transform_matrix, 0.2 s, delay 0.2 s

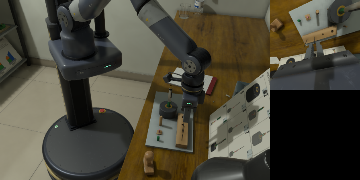R 606 203 106, 2 -1 -100, -75 66 -2, 13. Base. Camera 1078 -259 716, -69 38 -61, 47 88 1
matrix: -0.656 -0.754 0.019 0.606 -0.754 0.656 -0.010 0.203 -0.005 -0.021 -1.000 0.106; gripper: 0.013
base: 0.000 0.000 0.000

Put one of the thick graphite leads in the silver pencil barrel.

matrix: -0.656 -0.754 0.018 0.607 -0.754 0.656 -0.011 0.203 -0.004 -0.021 -1.000 0.102
